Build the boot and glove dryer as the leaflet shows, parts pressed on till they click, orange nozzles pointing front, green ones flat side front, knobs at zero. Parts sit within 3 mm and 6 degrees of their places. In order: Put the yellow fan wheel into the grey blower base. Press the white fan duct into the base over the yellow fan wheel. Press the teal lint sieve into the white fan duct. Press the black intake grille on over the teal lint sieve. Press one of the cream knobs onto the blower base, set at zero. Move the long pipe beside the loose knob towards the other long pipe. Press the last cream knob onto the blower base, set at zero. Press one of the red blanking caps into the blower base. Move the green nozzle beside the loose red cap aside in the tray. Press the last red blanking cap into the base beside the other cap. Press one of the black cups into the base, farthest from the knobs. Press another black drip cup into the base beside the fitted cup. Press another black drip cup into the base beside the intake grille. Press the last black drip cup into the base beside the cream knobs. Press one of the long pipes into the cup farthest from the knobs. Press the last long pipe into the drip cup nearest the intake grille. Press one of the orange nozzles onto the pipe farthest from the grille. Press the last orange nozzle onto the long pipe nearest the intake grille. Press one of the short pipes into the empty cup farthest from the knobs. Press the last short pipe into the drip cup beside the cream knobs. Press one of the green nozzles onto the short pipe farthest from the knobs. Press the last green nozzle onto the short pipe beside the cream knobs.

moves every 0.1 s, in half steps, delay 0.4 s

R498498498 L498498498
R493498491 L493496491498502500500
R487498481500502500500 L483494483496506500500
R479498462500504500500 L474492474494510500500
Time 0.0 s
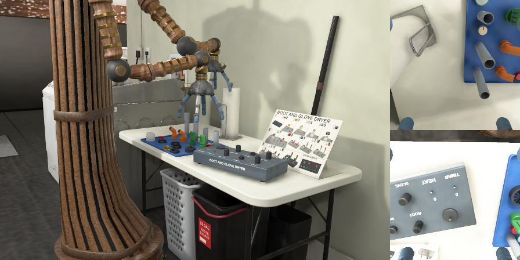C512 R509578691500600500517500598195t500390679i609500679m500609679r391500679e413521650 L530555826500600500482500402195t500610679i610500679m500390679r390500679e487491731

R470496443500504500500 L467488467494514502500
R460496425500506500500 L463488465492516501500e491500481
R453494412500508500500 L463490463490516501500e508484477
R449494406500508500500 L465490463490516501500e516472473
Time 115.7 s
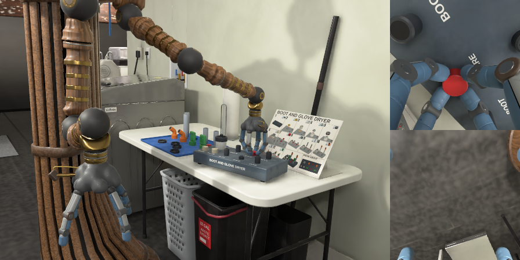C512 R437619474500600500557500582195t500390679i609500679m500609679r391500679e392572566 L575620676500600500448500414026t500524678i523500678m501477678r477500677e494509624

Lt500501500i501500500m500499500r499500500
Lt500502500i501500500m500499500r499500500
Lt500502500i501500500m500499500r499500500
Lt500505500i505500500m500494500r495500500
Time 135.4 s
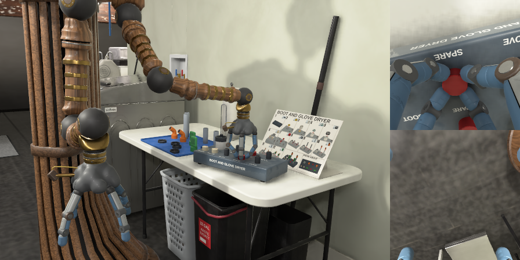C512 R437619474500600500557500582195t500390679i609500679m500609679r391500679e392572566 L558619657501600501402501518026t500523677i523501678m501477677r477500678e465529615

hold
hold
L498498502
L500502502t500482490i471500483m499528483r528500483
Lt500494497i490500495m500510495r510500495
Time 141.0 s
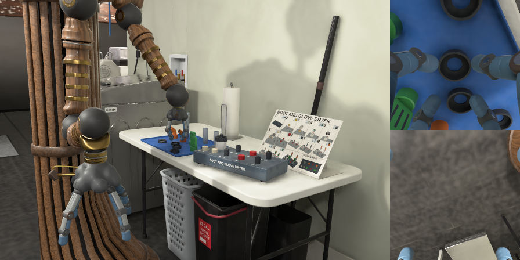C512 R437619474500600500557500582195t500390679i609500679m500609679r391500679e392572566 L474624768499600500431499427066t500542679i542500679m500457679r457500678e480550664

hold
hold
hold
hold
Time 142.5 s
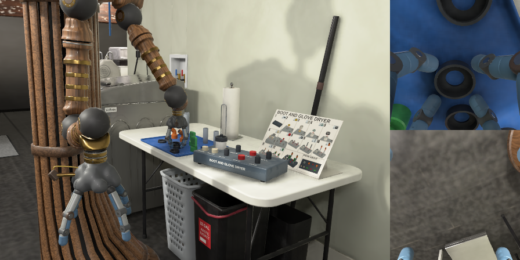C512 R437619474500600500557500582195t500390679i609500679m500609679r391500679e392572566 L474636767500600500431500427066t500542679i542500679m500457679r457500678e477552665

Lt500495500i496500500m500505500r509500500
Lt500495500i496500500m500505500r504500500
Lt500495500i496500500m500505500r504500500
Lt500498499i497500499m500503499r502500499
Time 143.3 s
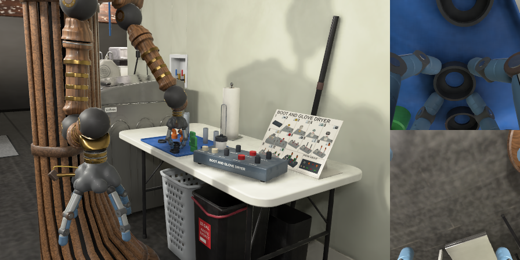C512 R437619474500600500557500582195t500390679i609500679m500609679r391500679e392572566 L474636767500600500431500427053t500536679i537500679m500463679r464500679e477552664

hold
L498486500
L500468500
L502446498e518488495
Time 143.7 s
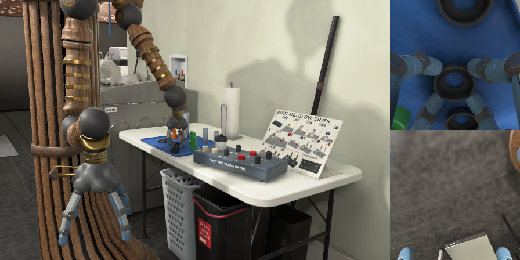C512 R437619474500600500557500582195t500390679i609500679m500609679r391500679e392572566 L474636767500600500431500427051t500535678i536500678m500464678r465500678e477552664

L506428495
L515412485
L526408476
L545422460498502500500
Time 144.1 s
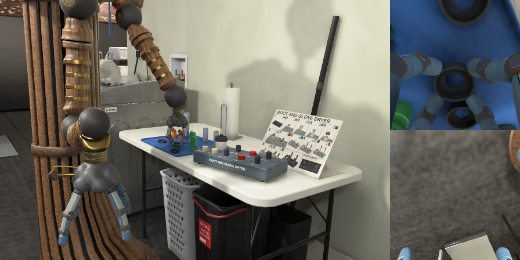C512 R437619474500600500557500582195t500390679i609500679m500609679r391500679e392572566 L475631767500600501431501427051t500535678i536500678m500464678r465500678e478551664

L563442443498504500500
L574458432498504502500
L576468430500504502500
L578474430500504500500
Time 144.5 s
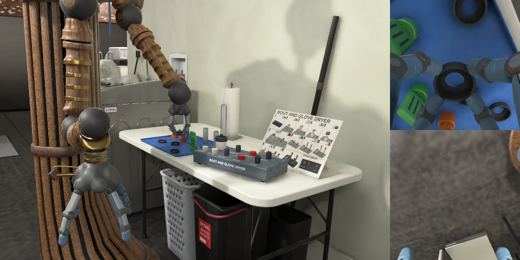C512 R437619474500600500557500582195t500390679i609500679m500609679r391500679e392572566 L479613763500600501431501427051t500535678i536500678m500464678r465500678e483547660

L578476428498504500500e507454438
L578474428498506500500
L580474430
L578474430498504500500
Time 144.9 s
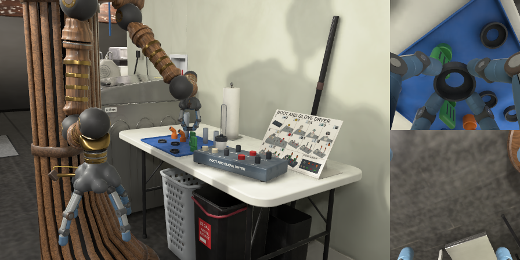C512 R437619474500600500557500582195t500390679i609500679m500609679r391500679e392572566 L496604748500600501429501430051t500535678i536500678m500464678r465500678e485539646

L578474430498504500500
L580480430500504498500
L580486430500506498500e499462462
L578490430
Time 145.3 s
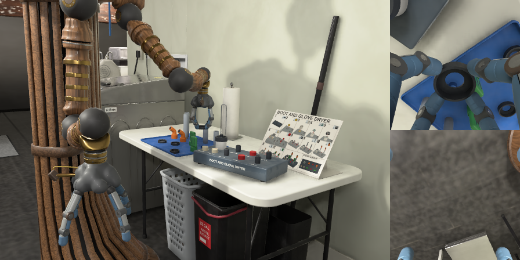C512 R437619474500600500557500582195t500390679i609500679m500609679r391500679e392572566 L513598732500600500427500432051t500535678i536500678m500464678r465500678e485530633

L580494428498504498500
L580500428498504500500
L580502428500504500500
L580508430500504498500e505478486
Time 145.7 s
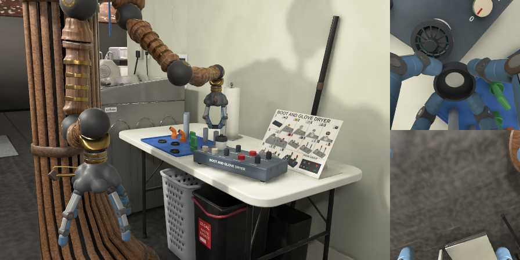C512 R437619474500600500557500582195t500390679i609500679m500609679r391500679e392572566 L531594716500600500424500435051t500535678i536500678m500464678r465500678e484522624

L580512430498506498500e509480493
L580516430e510484499
L578518430500504498500e514486503
L578520430500504498500e517488507
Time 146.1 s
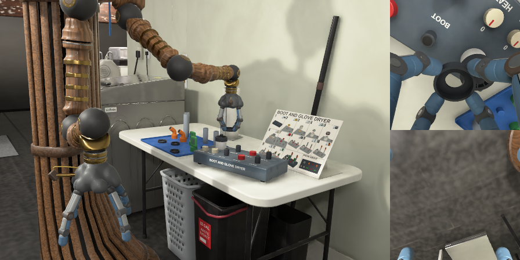C512 R437619474500600500557500582195t500390679i609500679m500609679r391500679e392572566 L549595699499600500423500437051t500535678i536500678m500464678r465500678e484516619

L578520430498506498500e521488512
L578520430i490501496
L576520432500504496500
L567522439500504496500
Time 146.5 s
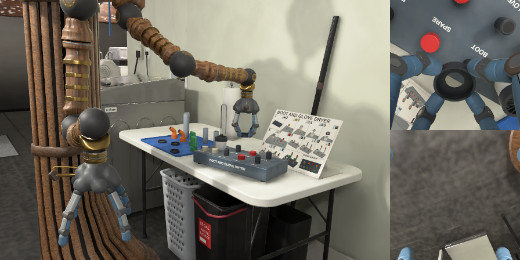C512 R437619474500600500557500582195t500390679i609500679m500609679r391500679e392572566 L567599683499600500421500439051t500535678i536500678m500464678r465500678e487512619

L554524450498504498500
L536524471
L519522485
L504514496
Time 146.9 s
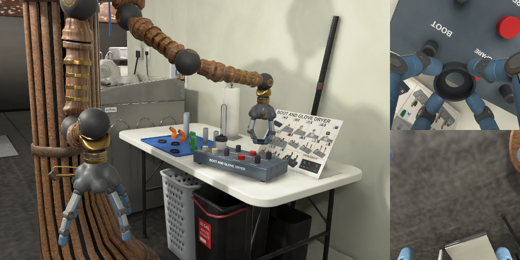C512 R437619474500600500557500582195t500390679i609500679m500609679r391500679e392572566 L584604667500600501419500442051t500535678i536500678m500464678r465500678e492510622

hold
hold
hold
hold
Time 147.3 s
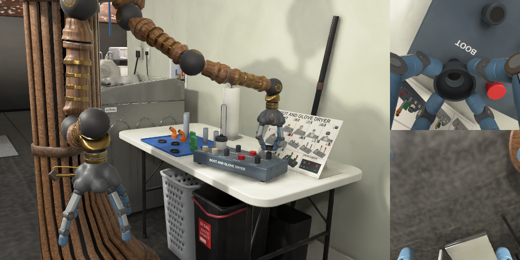C512 R437619474500600500557500582195t500390679i609500679m500609679r391500679e392572566 L592609661499600500418500443051t500535678i536500678m500464678r465500678e496511628

L500498504
L500498506e504492502
hold
hold
hold
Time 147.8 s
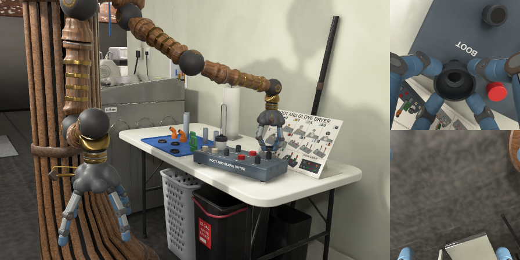C512 R437619474500600500557500582195t500390679i609500679m500609679r391500679e392572566 L591609661500600500418500443051t500535678i536500678m500464678r465500678e496511628

L498504502
L498510502
L498516502
L498520502
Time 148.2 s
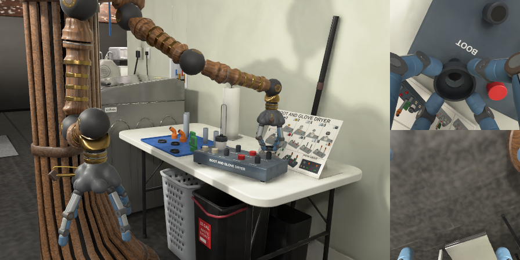C512 R437619474500600500557500582195t500390679i609500679m500609679r391500679e392572566 L592609661500600500418500443051t500535678i536500678m500464678r465500678e497510628

L498526502
L498530504
L498532502
L498530502
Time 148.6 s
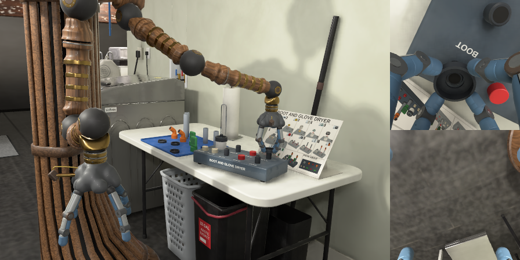C512 R437619474500600500557500582195t500390679i609500679m500609679r391500679e392572566 L592612661500600500418500443051t500535678i536500678m500464678r465500678e497511629

L498518502
hold
L498500502
Lt500494498i489501496r510501496
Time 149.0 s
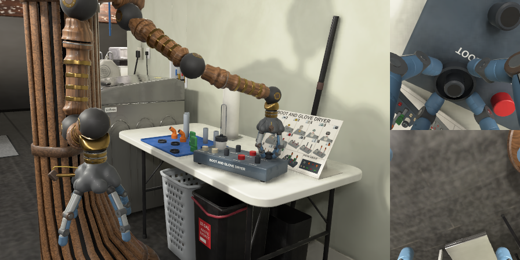C512 R437619474500600500557500582195t500390679i609500679m500609679r391500679e392572566 L591619661500600500418500443051t500535678i536500678m500465678r465500678e497514632

L498500502500500500500t500495498i492500497m500507497r508501497
L498498502t500498499i497500499m500502499r503500499
L498496502t500501500i501500500m500499500r499500500
Lt500501500i501500500m500499500r499500500
L498496502t500502500i502500500m500498500r498500500
Lt500502500i502500500m500498500r498500500
Lt500505500i505500500m500495500r495500500
Lm500495500r494500500
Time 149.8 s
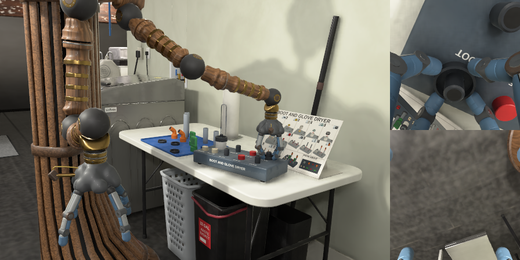C512 R437619474500600500557500582195t500390679i609500679m500609679r391500679e392572566 L591620661500600500418500443053t500536678i537500678m500463678r464500678e497515632

Lt500504500
hold
Li501500500
hold
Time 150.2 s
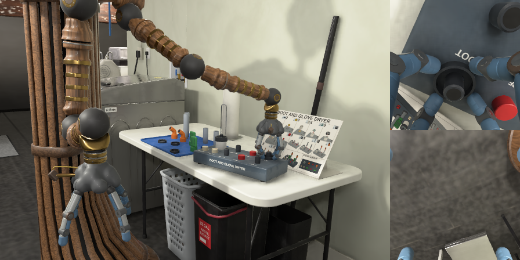C512 R437619474500600500557500582195t500390679i609500679m500609679r391500679e392572566 L591620661500600500418500443059t500540678i540500678m500461678r461500678e497515632

Lr499500501
hold
hold
Lm500499501
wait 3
L498484502
L498468502
L494450505e502476480
L485440515t500499501m500501500r501500500e498472474
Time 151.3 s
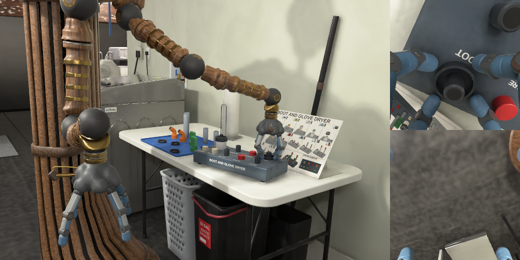C512 R437619474500600500557500582195t500390679i609500679m500609679r391500679e392572566 L591620661500600500418500443068t500543678i543500678m500456679r456500679e497515632

L469442534t500498499i496500499m500506498r506500498
L450456552t500499500i499500500m500501499r501500499
L436468567
L428476574500502502500t500501501i501500501m500498501r498500501e481510486
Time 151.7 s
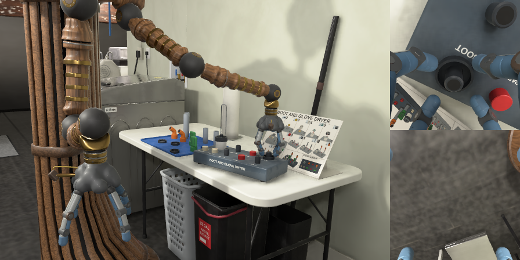C512 R437619474500600500557500582195t500390679i609500679m500609679r391500679e392572566 L591613662500600500418500443068t500543678i543500678m500456679r456500679e496513629

L423480578e483510491
L423480580e486512495
L423480580e488514499
L425480578e494514505
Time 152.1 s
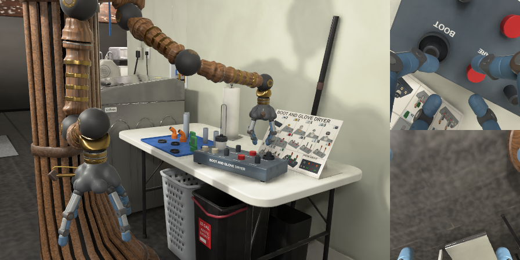C512 R437619474500600500557500582195t500390679i609500679m500609679r391500679e392572566 L582603671501600500418501443064t500542678i542500678m500458678r458500678e491511622

L425480580502502502500e497514510
L423484582
L423490580
L423494580500500502500
